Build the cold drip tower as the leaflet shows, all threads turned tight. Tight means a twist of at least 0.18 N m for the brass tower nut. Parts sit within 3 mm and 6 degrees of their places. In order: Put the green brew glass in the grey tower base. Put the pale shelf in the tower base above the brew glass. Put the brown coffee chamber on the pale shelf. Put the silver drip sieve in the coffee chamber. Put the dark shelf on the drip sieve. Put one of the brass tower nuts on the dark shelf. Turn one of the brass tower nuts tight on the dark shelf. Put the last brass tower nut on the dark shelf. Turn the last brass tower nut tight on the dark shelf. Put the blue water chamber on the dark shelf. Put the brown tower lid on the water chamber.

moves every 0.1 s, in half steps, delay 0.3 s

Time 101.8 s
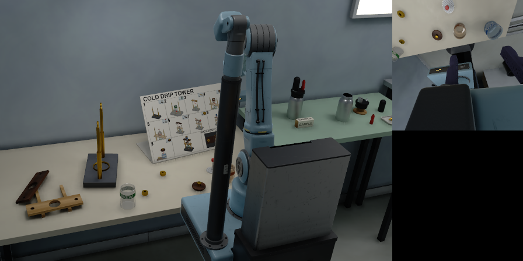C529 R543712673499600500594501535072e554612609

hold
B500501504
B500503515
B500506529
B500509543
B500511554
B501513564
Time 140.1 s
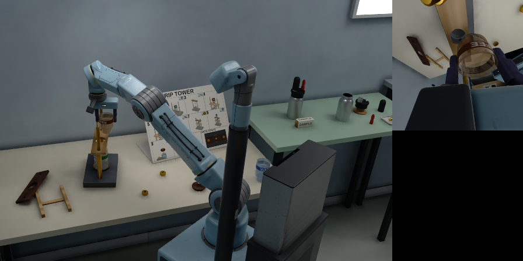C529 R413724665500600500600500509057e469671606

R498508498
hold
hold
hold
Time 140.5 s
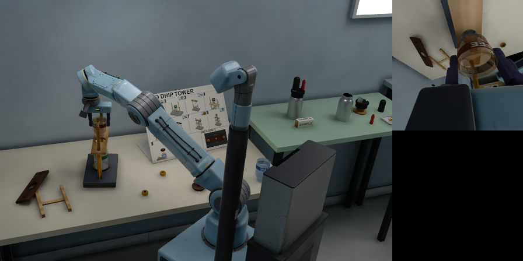C529 R408729665500600500600500509057e465677607

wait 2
R500500500
R500504500
R500508498
R500510498
R500510500
R500510500
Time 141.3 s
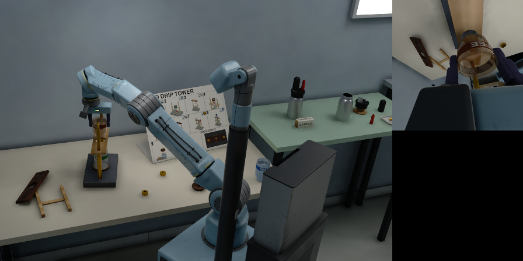C529 R408729665500600500600500509057e465677607

R500510500
R500510500
R500510500
R500510498
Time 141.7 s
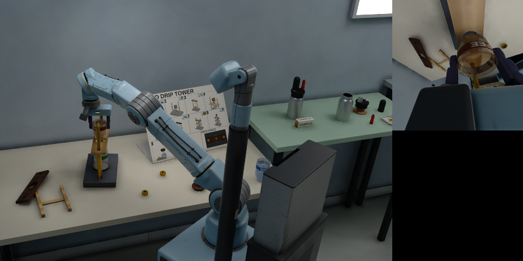C529 R408732664500600500600500509057e465677607

R502510500
R500510500
R500510500
R500510500
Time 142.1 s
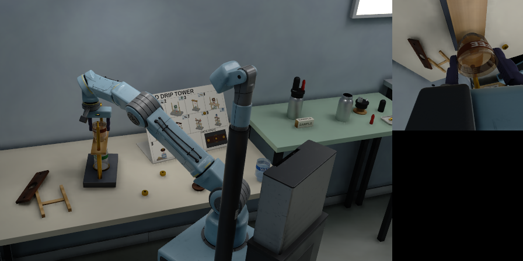C529 R408734664500600499600500509057e464678607

R500510500
R500510500
R500508500
R500506500
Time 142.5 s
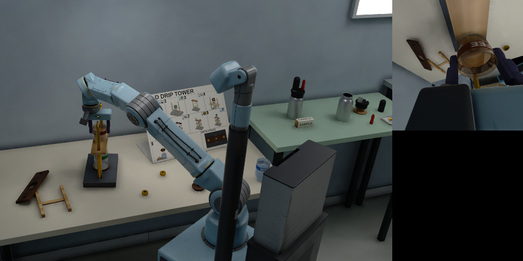C529 R408736664500600500600500509057e464678607

R500506500
R500506500
R500504500
hold
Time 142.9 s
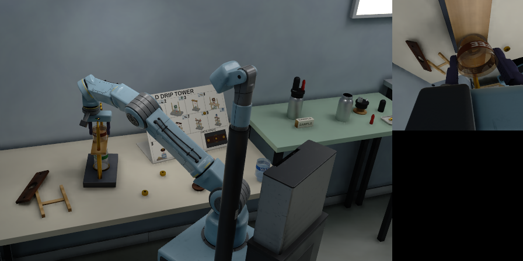C529 R408738664500600500600500509057e464678606

hold
R500500500
hold
hold
hold
R500500500500500500515
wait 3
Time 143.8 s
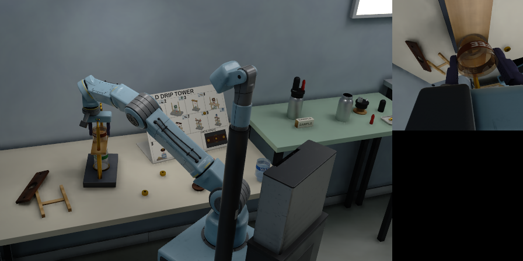C529 R407738664500600500600500509057e464678606

R498500500
R492500500
R490502500
hold
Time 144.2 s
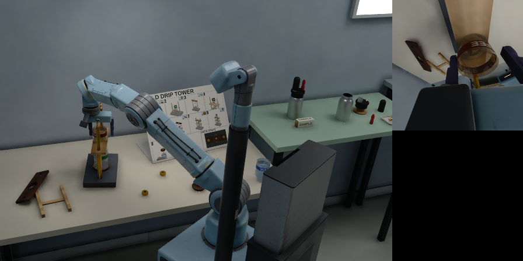C529 R407739664500600500600500509072e464678606

hold
R500498500
hold
R500494500
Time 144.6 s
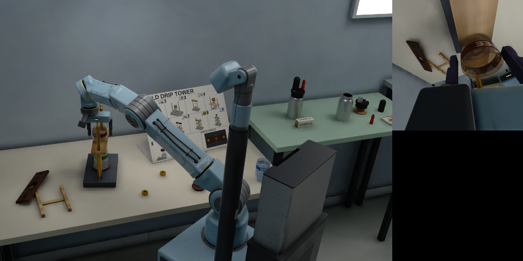C529 R406739664500600500600500509072e463680607

R500484500
R500470500
R500452500
R510446500500498500460
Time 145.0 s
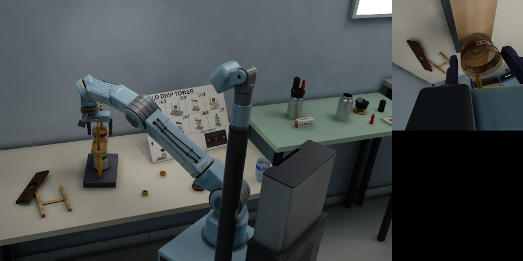C529 R406737664500600500600500509072e463679607

R531452503500498500460
R556466504500498500460
R579482507500498500468
R594496508500494500500
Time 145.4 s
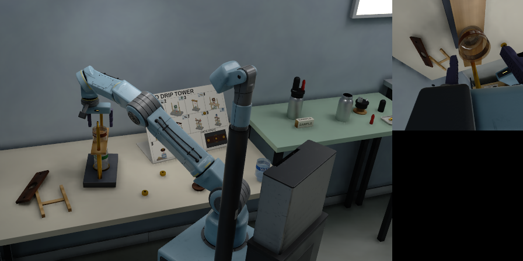C529 R409727664500600500599500510062e466675607

R601510511500492498500
R603520511500490498500
R603526513500488500500
R601528513500488500500
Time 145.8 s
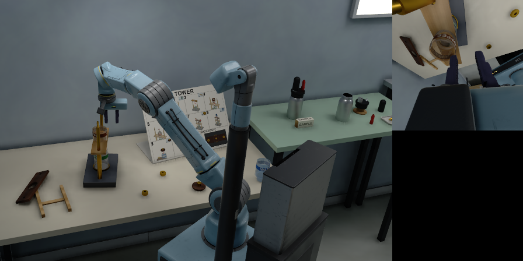C529 R428725667500600500599500514030e477662603

R599528511500488498500
R601530511500488498500
R601532511500488500500
R601532511500488500500
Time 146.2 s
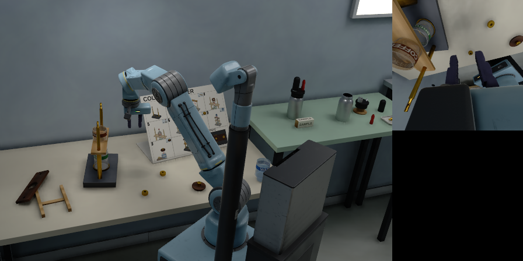C529 R451732669500600500597500523030e488653603

R599532511500488500500e533486511
R601532511500486500500
R599532511500486498500
R601532513500488498500
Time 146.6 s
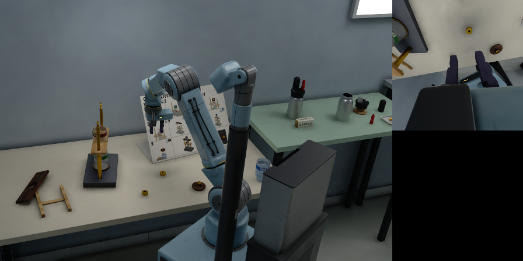C529 R470738672500600500595500531030e495650604

R599534511500488500500
R596534510500488500500
R599536511500486500500
R597538512500486500500
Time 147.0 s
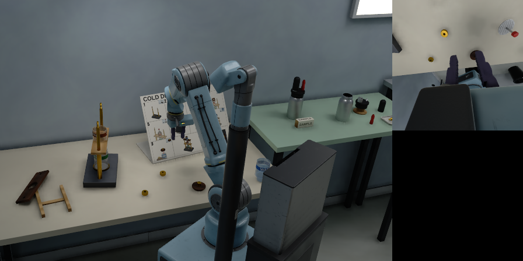C529 R492745675500600500591500541030e503648609

R594540510500488500500
R586540510500488500500
R573538507500490500500
R557534506502492498500
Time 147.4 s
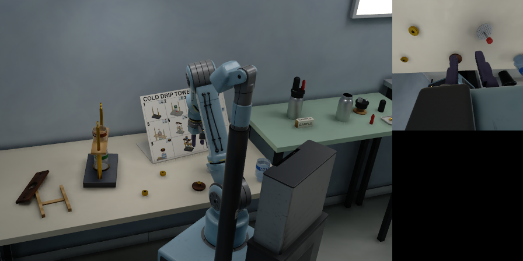C529 R514753678500600500587500550030e512648616

R535530503502494498500
R521524502500496500500
R509514502
hold
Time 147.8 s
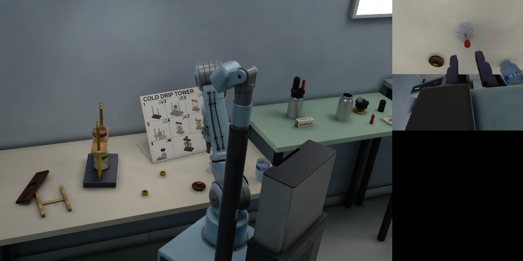C529 R528762679500600500583500556030e519651624

hold
hold
hold
R498512500500498500500
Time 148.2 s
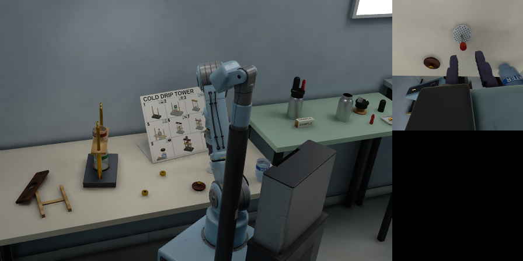C529 R530764680500600500582500557030e521652626

R497524503
R497534505
R499536504
R503528505
R507516505
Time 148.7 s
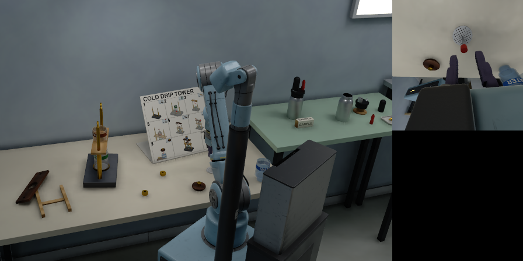C529 R529767680500600500581500558030e520654628

hold
R502500502
R500500500500500500470
hold
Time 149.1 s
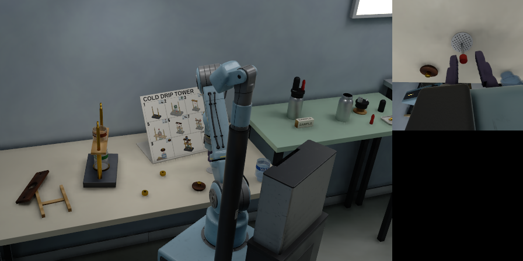C529 R530773681500600500582500558030e521657632

R500500500
hold
hold
hold
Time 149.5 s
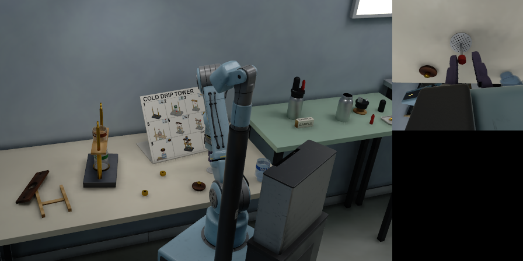C529 R530773681500600500582500558019e521657632

hold
hold
R500490500
R500480500
R496472499500496500500
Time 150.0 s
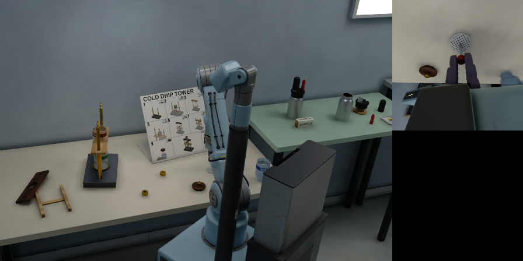C529 R530773681500600500582500558012e521657633

R487470499500490500500
R469462497500480498500
R450454494500472498500
R435450492500468500500
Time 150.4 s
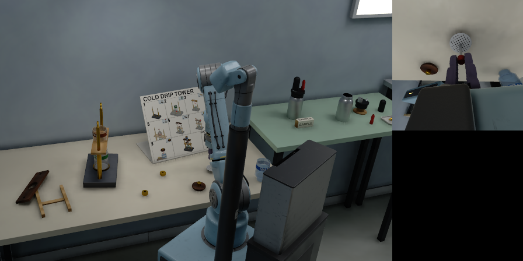C529 R530768681500600500580500560012e521654629

R426448489498464500500
R422450488498464500500e477482460
R418452489500464500500
R416452489500464500500
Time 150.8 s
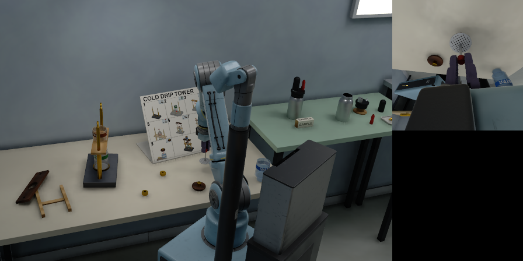C529 R520759680500600500568500573012e518650622

R418454489500464500500
R414454490500464500500
R414454490498464500500
R414454488498464500500
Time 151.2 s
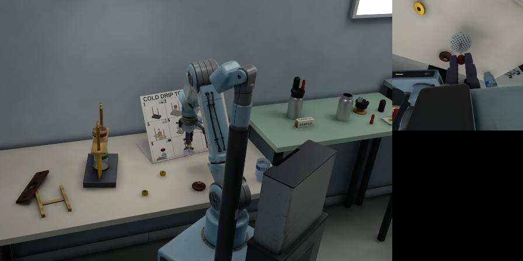C529 R500747677501600500542500591012e513646613

R414454488500464502500
R414454488500462502500
R414454488500462500500
R414456490500464500500
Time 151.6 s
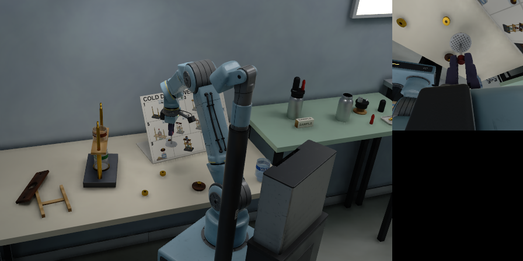C529 R481737674501600500515500599012e509646609

R412454488500464500500
R414456488500464500500
R414456488500464500500
R416458489498464500500
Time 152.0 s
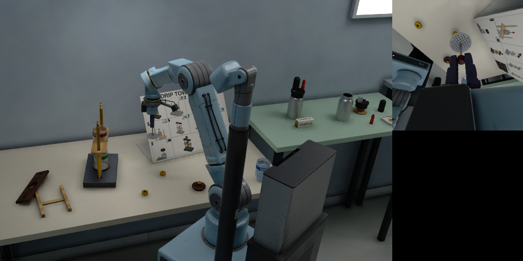C529 R462726671500600500487500599012e504647608

R414460490498464500500
R416464489500464500500
R417470487500464500500
R422478488500466500500
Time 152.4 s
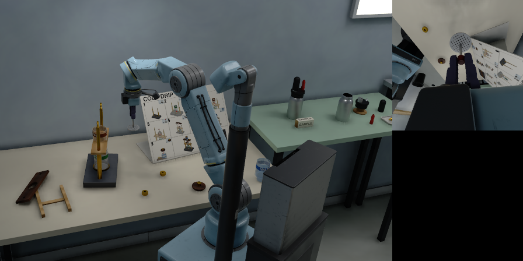C529 R443717668501600500460500592012e496652610

R426488489500466502500
R439502493500468502500
R454514494500474500500
R471524496500482500500
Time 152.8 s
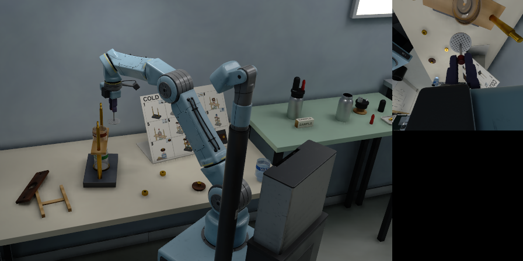C529 R425711665500600500436500577012e486660614

R485524499500490500500
R496518499500496500500
R500508500500498500500
hold
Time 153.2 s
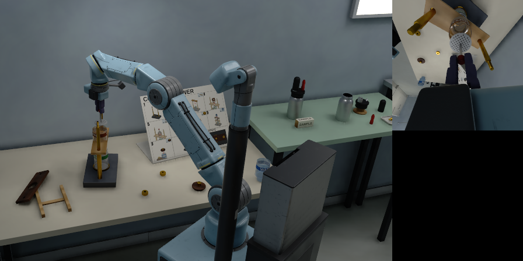C529 R416713664500600500424500565012e482665615

R500500500
hold
R500500500
hold
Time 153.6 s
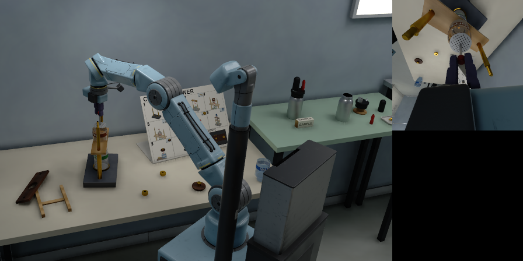C529 R416716664500600500423500564012e481665615

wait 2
R500502500
R500506498
R499508496
R499508496
R500510498
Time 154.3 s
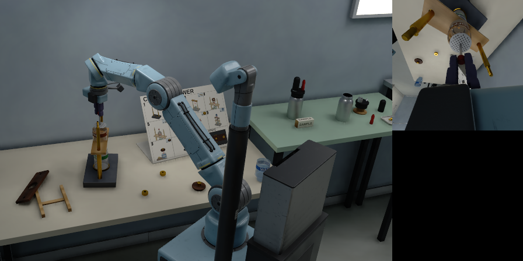C529 R416716664500600500423500564012e481665615

R500512500
R500510500
R500510500
R500512500
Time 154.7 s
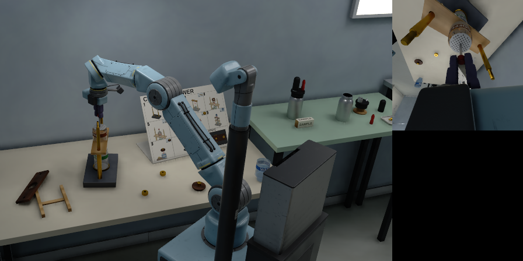C529 R416718663500600500423500564012e481665615

R500512500
R500510500
R500510500
R500510502
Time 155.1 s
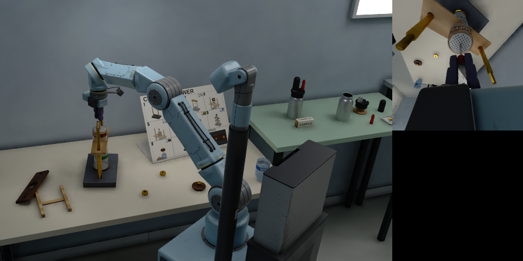C529 R416721663500600500423500564012e481665615

R500510502
R502510500
R502510500
R500510500
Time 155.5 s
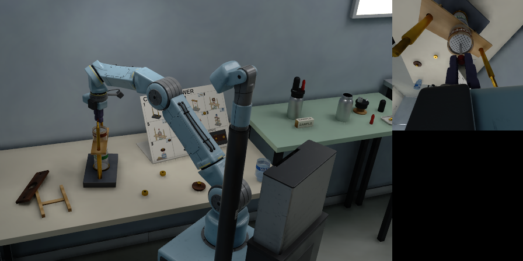C529 R416723664500600500423500564012e481666616

R500512500
R500512500
R500510500
R500510500
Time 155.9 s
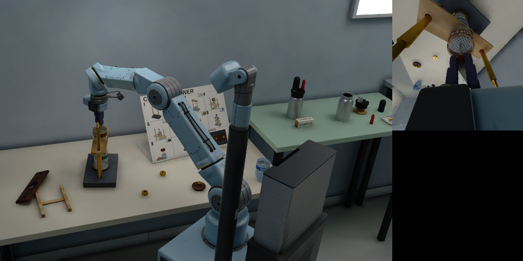C529 R416725664500600500423500564012e481666616

R500510500
R500510500
R500510500
R500510500
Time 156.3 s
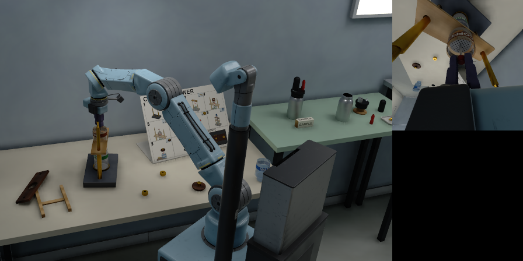C529 R416728663500600500423500564012e481666616

R500508500
R500508500
R502506500
hold
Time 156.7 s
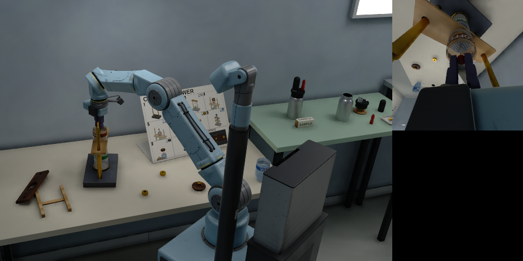C529 R416730663500600500423500564012e481666616

R500504500
R500504498500500498500
hold
R500504500
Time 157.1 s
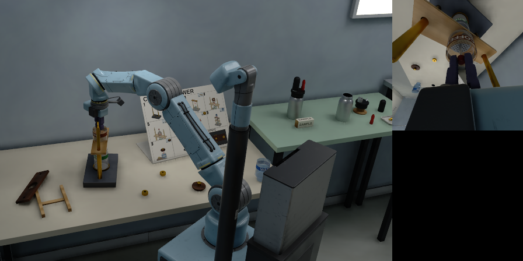C529 R416731663500600500423500564012e481666616

R500500500500500500500
hold
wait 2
R500500500500500500510
R500500500500500500509
